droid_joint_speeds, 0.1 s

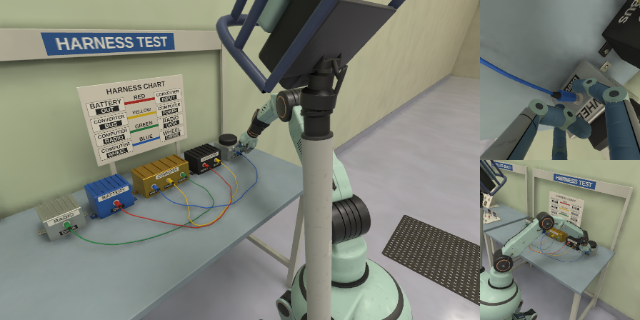R joints 30 34 79 33 38 -55, 608 -277 48, 48 3 -88, 88 6 48, 39, tips 0 29 102, 23 13 146, -24 13 146. Torso joints 177. Base. Camera -214 593 638, 61 -64 -46, -72 -70 2

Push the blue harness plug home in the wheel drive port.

[0.01, -0.14, 0.27, -0.08, -0.16, 0.19, 0.73, 0.000, 0.000, 0.000, 0.000, 0.000, 0.000, 0.000, 0.000, 0.000, 0.000, 0.000, 0.000, 0.00]
